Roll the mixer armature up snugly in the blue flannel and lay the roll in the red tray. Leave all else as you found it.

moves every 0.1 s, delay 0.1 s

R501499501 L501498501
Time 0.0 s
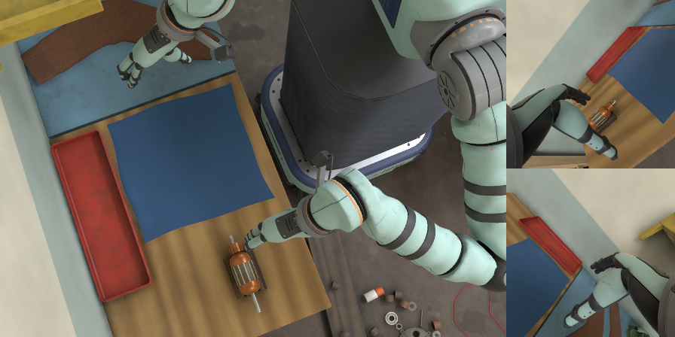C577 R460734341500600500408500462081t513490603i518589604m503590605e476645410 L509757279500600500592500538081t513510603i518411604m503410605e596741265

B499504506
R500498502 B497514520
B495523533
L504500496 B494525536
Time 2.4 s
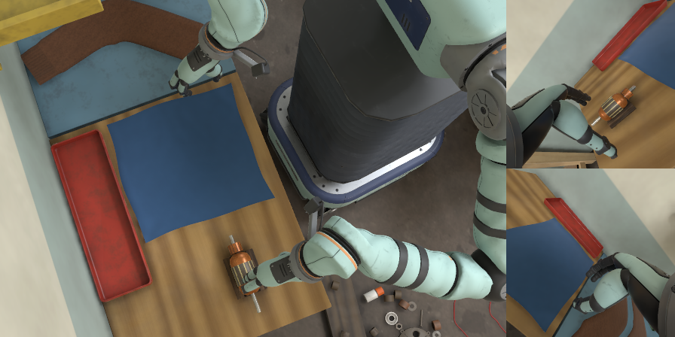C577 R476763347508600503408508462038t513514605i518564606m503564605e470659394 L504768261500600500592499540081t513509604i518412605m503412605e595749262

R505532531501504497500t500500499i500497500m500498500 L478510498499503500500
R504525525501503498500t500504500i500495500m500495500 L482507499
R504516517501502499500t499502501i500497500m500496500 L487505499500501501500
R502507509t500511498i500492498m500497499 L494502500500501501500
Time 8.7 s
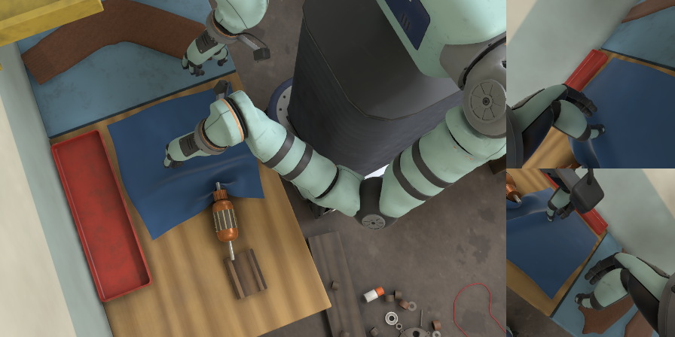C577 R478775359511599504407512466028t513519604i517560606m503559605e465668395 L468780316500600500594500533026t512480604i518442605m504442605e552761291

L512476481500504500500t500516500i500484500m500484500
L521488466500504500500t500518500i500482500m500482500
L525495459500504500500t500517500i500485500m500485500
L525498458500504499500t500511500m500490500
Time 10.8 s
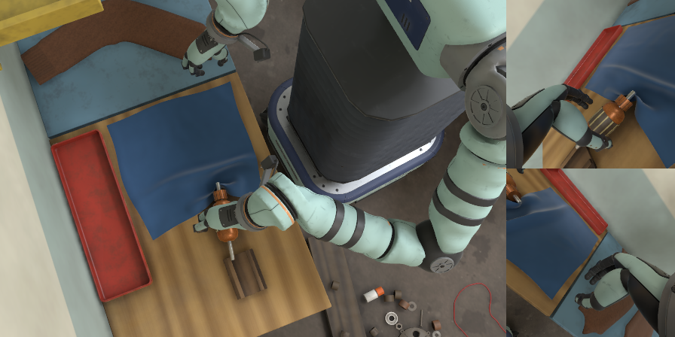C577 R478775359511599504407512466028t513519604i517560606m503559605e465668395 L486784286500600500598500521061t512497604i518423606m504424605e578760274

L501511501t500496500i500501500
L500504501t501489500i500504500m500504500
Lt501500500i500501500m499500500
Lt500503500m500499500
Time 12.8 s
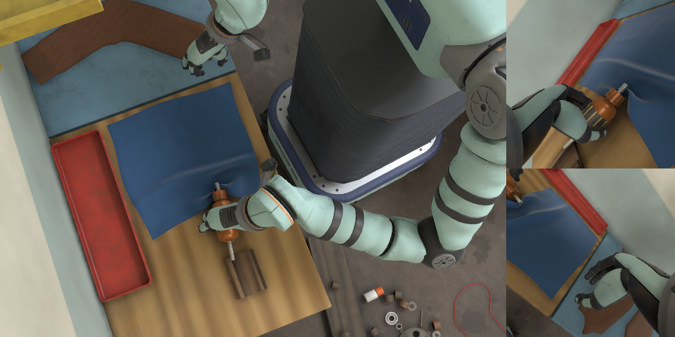C577 R478775359511599504407512466028t513519604i517560606m503559605e465668395 L486788286500600500598500521033t513484604i518439605m504438605e579761275

Lt503463485i499525491m500514495
Lt503467488i499522493m500513496
Lt502471490i499519494m500512497
L501497501t502473492i499518495m500511497
Lt502475493i499516496m500510498
Lt502476493
L500497501i499515496m500509497
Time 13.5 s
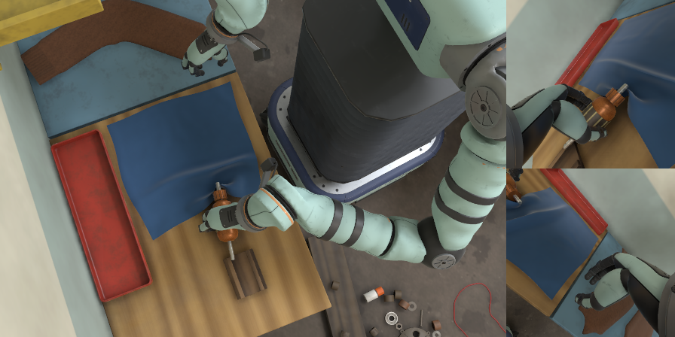C577 R478775359511599504407512467028t513519604i517560606m503559605e465668395 L486788286500600500598500521034t513485605i518438605m503438605e579761275

Lt502471491i499519495m500511496
Lt502467489i500522494m501513496
L501497501t503465487i500523493m501513496
Lt503464486i500524492
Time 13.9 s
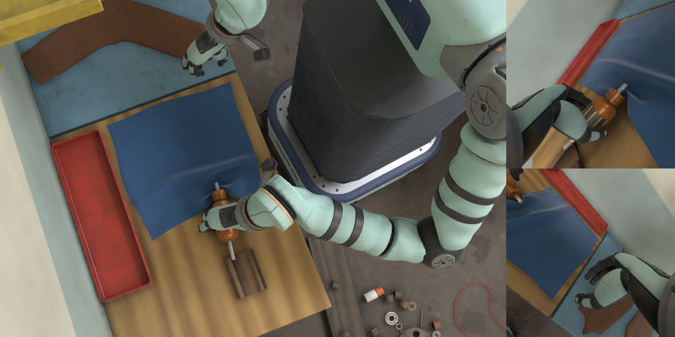C577 R478775359511599504407512466028t513519604i517560606m503559605e465668395 L486788286500600500598500521033t513485604i518439606m503438605e579761275

Lt503465487i499523492
R501499498t500497500i500503500m500503501 L501495501t503466488i498522493
R501499485499498501500t500492500i500509500m500509501 L501486501
R501499471499496502500i500508500m500508500 L500477500t503467489
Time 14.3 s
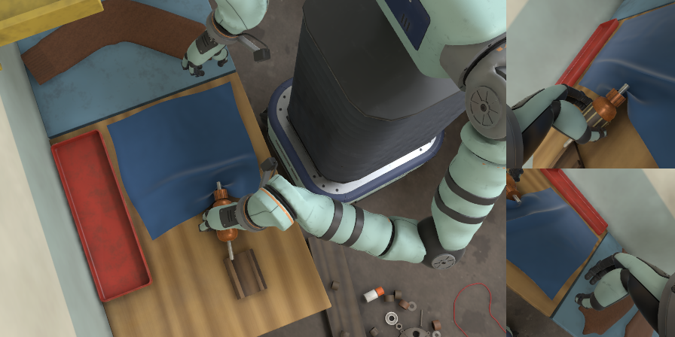C577 R478775357511599504407512466031t513518604i517561606m503561605e465669393 L486786287500600500598500521033t513485604i518439605m504438605e578760275

R501500462499494502500t500494500 L499473495500499500500t503468489i500520494m500512496
R501500457498494502500 L497476488500498500500t503469490
R501500456498494503500 L495484479500497500500
R501499457498494503500 L493492471499496500500i499519494
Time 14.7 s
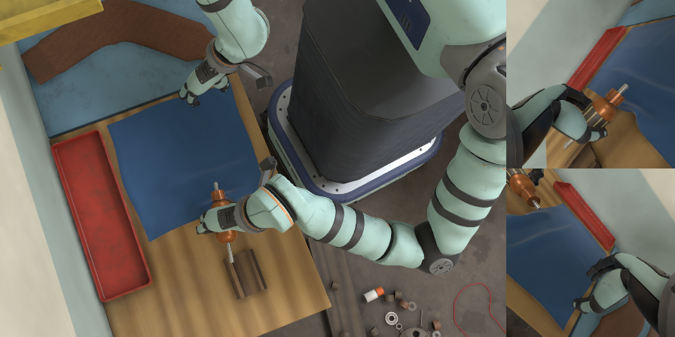C577 R478775340508600503409508458044t513511604i518568606m503568605e470671383 L484777282500600500597500523034t513485604i518439605m504439605e575757271

R501499457498494503500 L493496468499496500500
R501499457498494503500 L493497469500496500500t502470490m500511496
R501500457497493503500 L493497469500495500500
R501500459497494503500 L493496470499495501500
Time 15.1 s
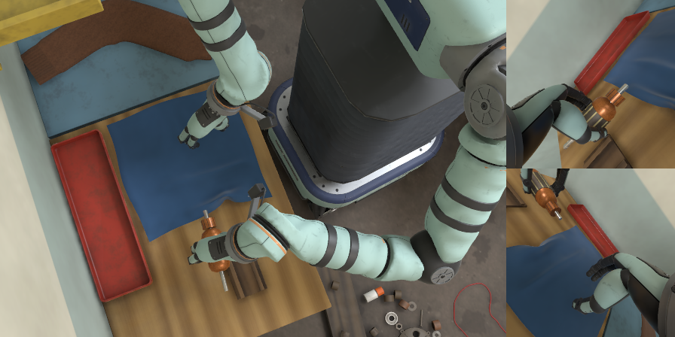C577 R478776320503600502413504450045t513511604i518568606m503568605e475676373 L481777268501600500596499529034t513485604i518439605m503439605e574753267

R501499467498495502500 L493496473499496501500t502469489
R501498477498496502500 L495496479500497500500
R500498489 L498496489t502468489i499520494m501512496
hold
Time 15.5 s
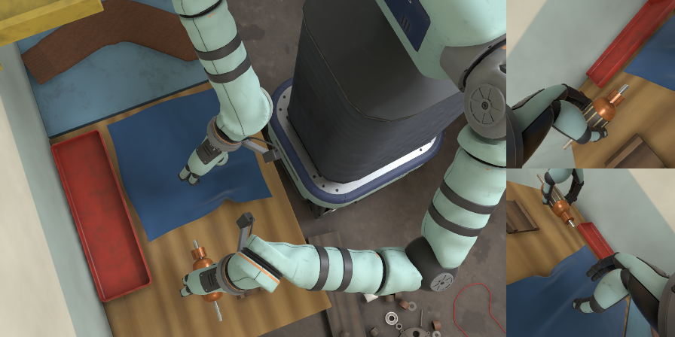C577 R478776306500600500417500444045t513511604i518568606m503568605e479679368 L478776257501600501594499534033t513485604i518439605m503438605e572751265

hold
hold
R501499502500500500500
hold
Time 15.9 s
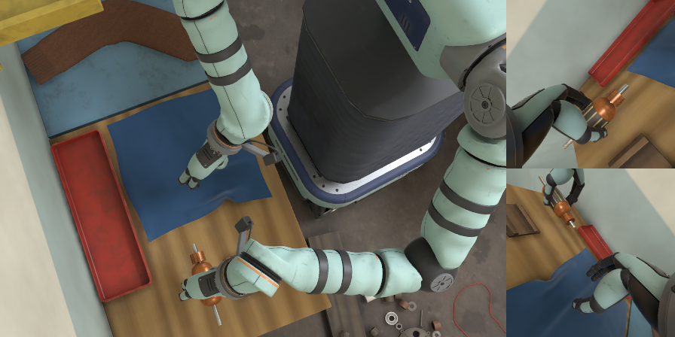C577 R478776306500600500417500444045t513511604i518568606m503568605e479679368 L478776257500600500594500534033t513485604i517439605m504438605e572751265

L500498502
R500498501
hold
hold
R502500500500501500500
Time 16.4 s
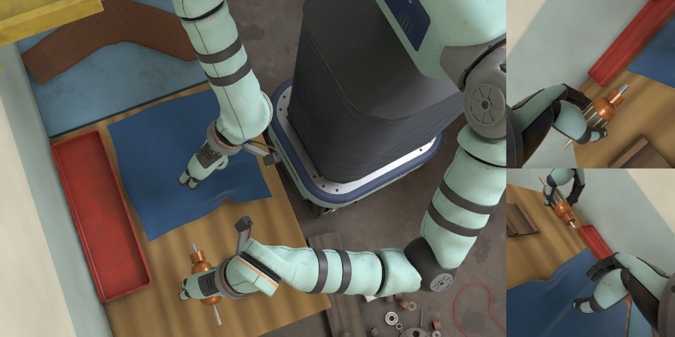C577 R478776306500600500417500444045t513511604i518568606m503568605e479679368 L478777257500600500594500534033t513485604i517439605m504438605e572751265

R506506493500505500500t500495500i500505500m500505500
R512513486500510500500
R514516482500512500500
R514517482499512500500
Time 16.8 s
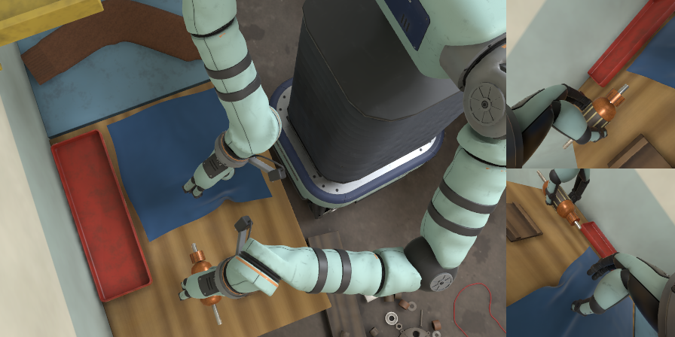C577 R482782300500600501411501455053t513507604i518572606m503572605e485686362 L478777257500600500594500534033t513485604i517439605m504438605e572751265

R510517489499508500500
R505515496e502525497
R501511500e496522502
R500509502e497516502
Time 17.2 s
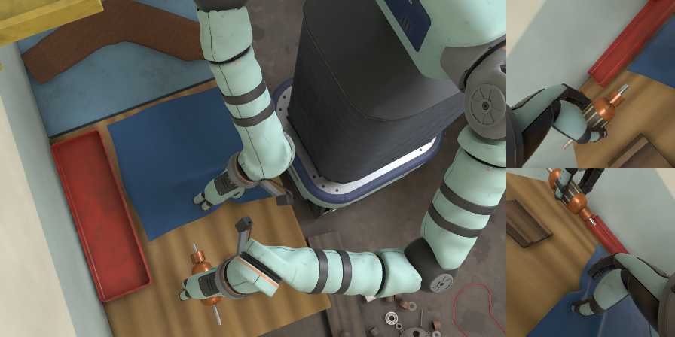C577 R484789297500600500408501462054t513506604i518573606m503573605e487696359 L478777257500600500594500534033t513485604i517439605m504438605e572751265

Re499509501
R501503502500500500500
hold
Ri500501500
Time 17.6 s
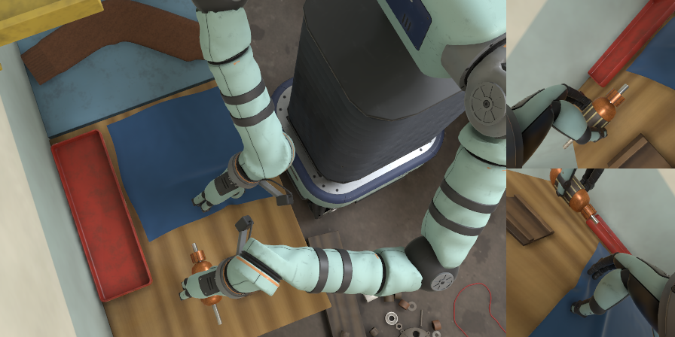C577 R484790297500600499408499462054t512506604i517573605m503573605e487697360 L478776257500600500594500534033t513485604i517439605m504438605e572751266

Rt500498500i500502500m500502501
R501501500i501503500m500503501
R502501498t500497500e499508501
R503500497i501503500e499510501
R503500497t501498500m500503501e499510501
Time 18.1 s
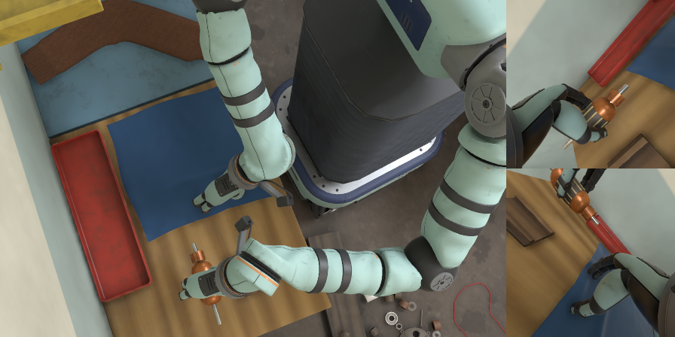C577 R485790296500600500407500462059t512504604i518575605m503574605e487699360 L478777257500600500594500534033t513485604i517439605m504438605e572751265

R503500496t501499500e500510501
R502500497t500501500i499500500m501502500e500508501
R501498499t500501500i499499500e499504501
R501494501 Lt503467489
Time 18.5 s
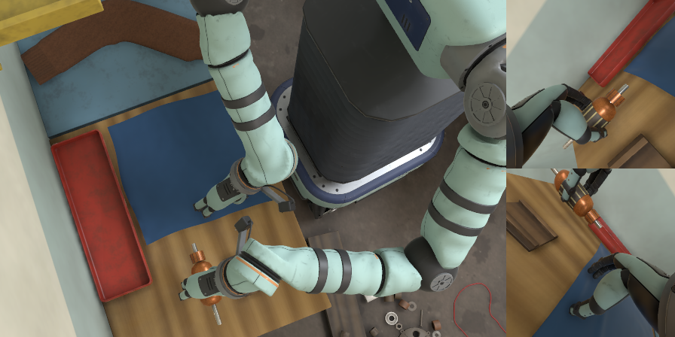C577 R485789294500600500408500462060t513503604i518576605m503576605e487701360 L478777257500600500594500534033t513485604i517439605m504438605e572751265

R501482502m501500500
R500470504i500499500m500499500
R499469516500500499500m500498500
R498474529 L501497504
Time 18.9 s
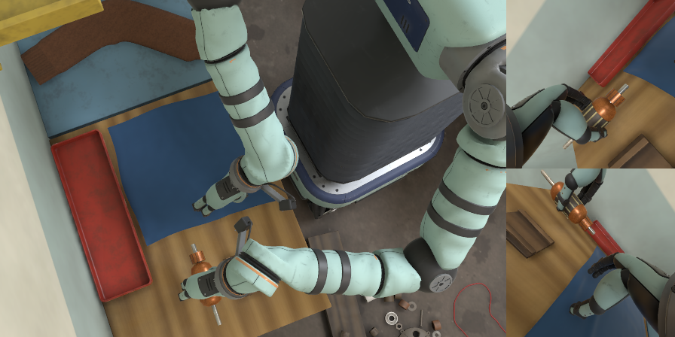C577 R485781295500600500408500462059t513504604i517575605m504576605e483692362 L478777257500600500594500534033t513485604i517439605m504438605e572751265

R496484540501501498500 L498497515
R495493547502502497500 L496497528t503468490m500513496
R494497550502501497500 L494497538
R494498551502501497500 L493497544
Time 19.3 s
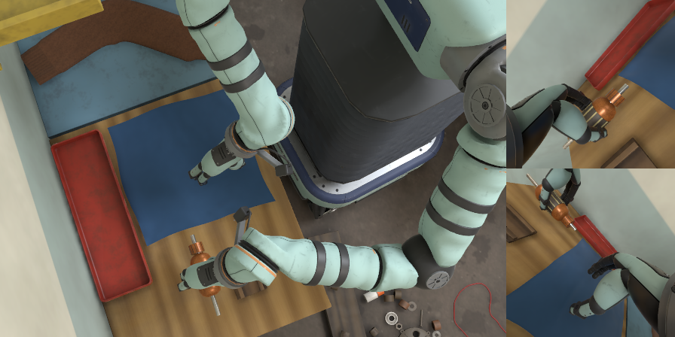C577 R484776313503600500407503463059t513504604i517575605m504575605e474682373 L477777265500600500594500534033t513485604i517439605m504439605e569753269

R495499551502502497500e478493531 L493496547
R495499551 L493496547
R495498551502501498500 L493497546
R495498551502501497500 L493497546
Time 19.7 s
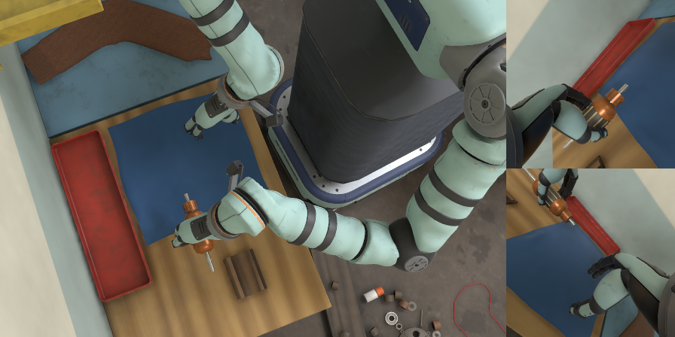C577 R481775337507600502407507464059t513504604i517575605m504575605e466678386 L473776287500600500594500534033t513485605i517439605m504439605e563758277

R495499549502501497500 L493497546t503469490i500519494m500512496
R496499545502501497500 L494497545
R498499535 L493500544
R499499524501501499500 L493505542
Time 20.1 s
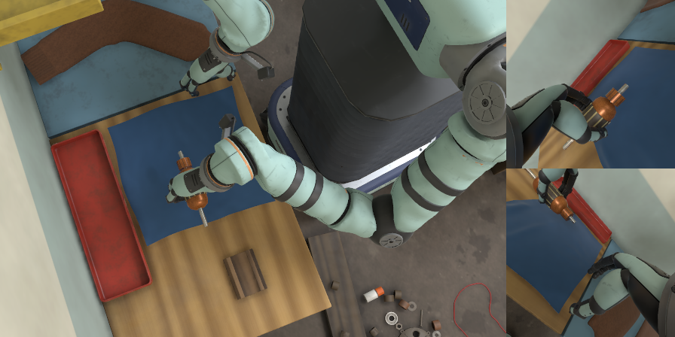C577 R479775354511599503407511465059t513504604i517575605m504575605e461676400 L470776304500600500594500534034t513485605i518439605m503439605e555761288

R500499512 L494511533
L496514522
L498509510
L500501502
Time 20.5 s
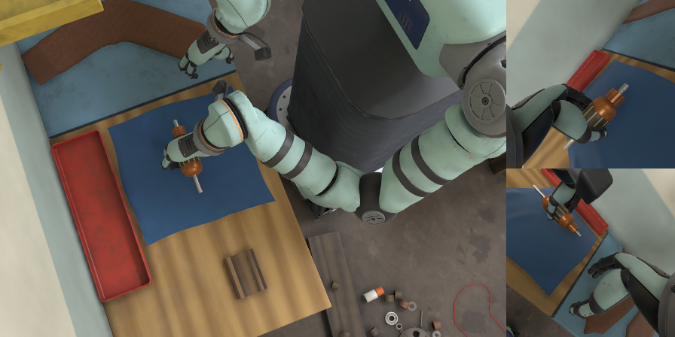C577 R479775359511599504407512466059t513504604i517575605m504575605e460675402 L467782317501600500594499534034t513485605i518439605m503439605e553762294

hold
hold
hold
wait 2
L502497499
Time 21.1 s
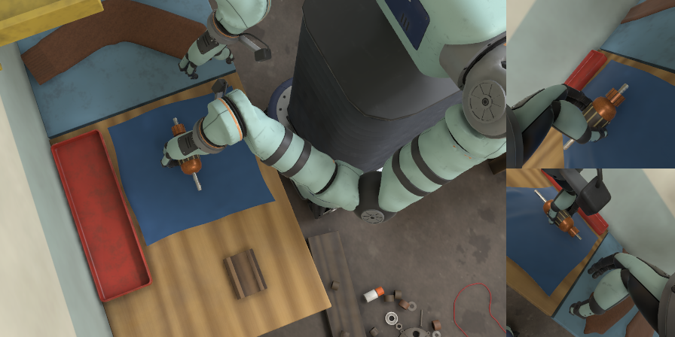C577 R479775359511599504407512466059t513504604i517575605m504575605e460675402 L467782317500600500594500534034t513485605i518439605m503439605e553762294

hold
L501498500
hold
hold
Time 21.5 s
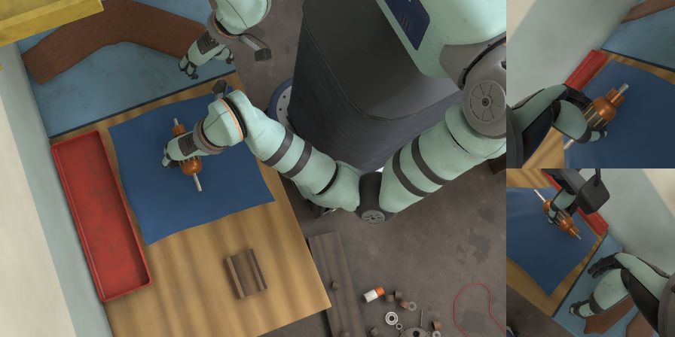C577 R479775358511599504407512466059t513504604i517575605m504575605e460675402 L467782317500600500594500534034t513485605i518439605m503439605e553762294

L501503499
L502508498e502499492
L502510497500501501500e503499492
L501509497e503499495
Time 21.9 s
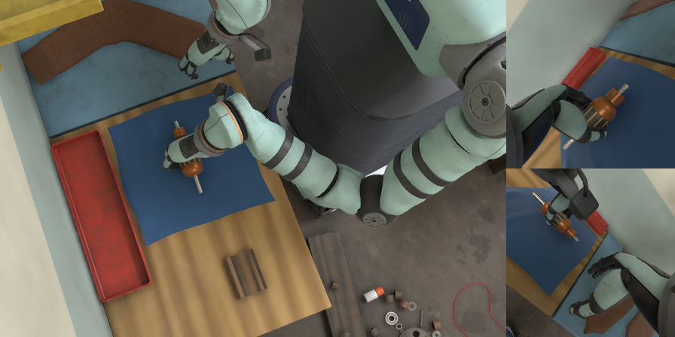C577 R479775358511599504407512466059t513504604i517575605m504575605e460675402 L467787316500600500594500533034t513485605i518439605m503439605e554762292

L502504498t502468490
hold
hold
hold
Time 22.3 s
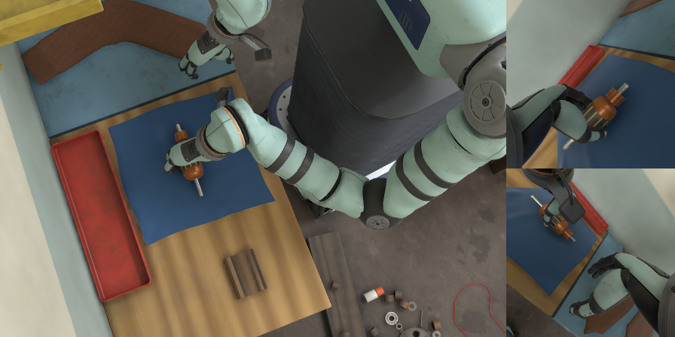C577 R479775359511599504407512466059t513504604i517575605m504575605e460675402 L468788316500600500594500533033t513485605i518439605m503439605e555762291

Lt500483496i500510498m500506498
Lt501500500i500500501m500501500
L500497501t500501500i500499500m500499500
L500496501t500501500i500499500m500498500
L501495500t500501500i500498499m500498500
L501493500t500502500i500497500m500497500
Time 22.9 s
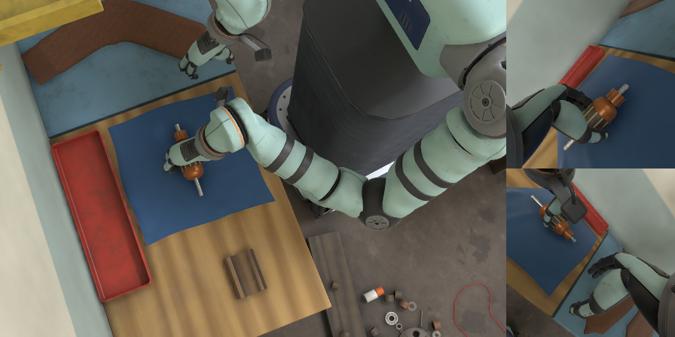C577 R479775358511599504407512466059t513504604i517575605m504575605e460675402 L468787316500600500594500533039t513488605i518436606m503436605e555762291

L501483500t500507500i500492500m500492500
L503472499t500511499i500487500m500488500
L513471494t499508500i500491500m500491500
L524476488t499503500m500496500
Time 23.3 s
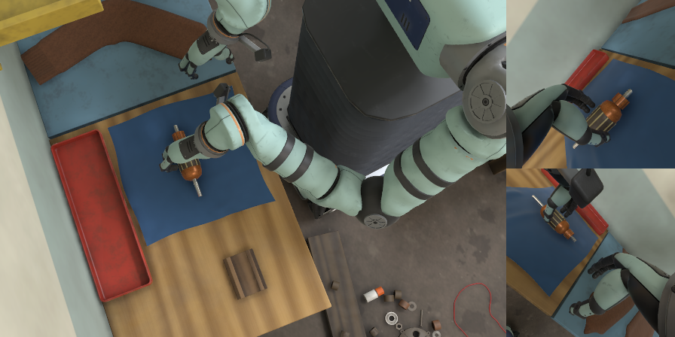C577 R479775359511599504407512466059t513504604i517575605m504575605e460675402 L469779315500600500594500533056t513496604i518427606m503427605e554762292

L534487481i499500500
R502499499 L539496478e532507485
R506504493499500502500 L541499477t500499500e536506483
R510509487498500504500 L541501477499499499500e539504484
